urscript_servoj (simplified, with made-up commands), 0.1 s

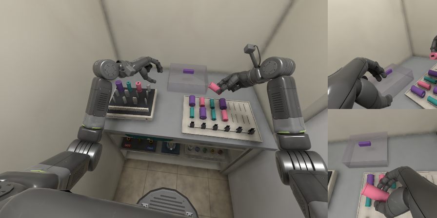R joints 45 23 -17 86 51 -90 52, 564 -163 210, -16 66 -73, 91 -18 -37, 25, tips 15 27 124, 24 67 125, 6 67 125, -10 43 56, -22 41 51. L joints 31 16 -5 102 52 -68 -1, 559 125 255, 25 -53 -81, -83 31 -46, 40, tips 15 -19 124, 24 -74 125, 6 -74 125, -10 -40 66, -21 -39 60. Torso joints 396. Base. Head 9 51. Camera 67 12 642, 62 10 -78, 16 -99 0
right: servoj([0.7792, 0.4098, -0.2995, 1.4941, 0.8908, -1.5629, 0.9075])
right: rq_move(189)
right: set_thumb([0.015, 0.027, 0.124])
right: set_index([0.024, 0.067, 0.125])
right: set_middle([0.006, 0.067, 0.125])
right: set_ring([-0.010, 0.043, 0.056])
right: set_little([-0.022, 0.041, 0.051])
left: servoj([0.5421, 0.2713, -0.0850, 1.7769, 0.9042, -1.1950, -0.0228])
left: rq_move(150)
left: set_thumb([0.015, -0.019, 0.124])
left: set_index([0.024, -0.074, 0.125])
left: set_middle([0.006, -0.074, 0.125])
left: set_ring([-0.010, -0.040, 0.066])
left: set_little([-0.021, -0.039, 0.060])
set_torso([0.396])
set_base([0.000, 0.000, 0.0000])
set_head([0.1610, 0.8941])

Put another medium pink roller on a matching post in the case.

right: servoj([0.8160, 0.3706, -0.2865, 1.4482, 1.0135, -1.5853, 0.7877])
right: rq_move(228)
right: set_thumb([0.017, 0.052, 0.116])
right: set_index([0.022, 0.054, 0.121])
right: set_middle([0.005, 0.055, 0.121])
right: set_ring([-0.010, 0.042, 0.057])
right: set_little([-0.021, 0.041, 0.051])
left: servoj([0.5339, 0.2266, -0.1008, 1.7908, 1.0077, -1.1496, -0.1028])
left: rq_move(149)
left: set_thumb([0.015, -0.020, 0.124])
left: set_middle([0.006, -0.073, 0.125])
left: set_little([-0.022, -0.039, 0.059])
set_base([0.000, 0.000, -0.0002])
set_head([0.1581, 0.8938])
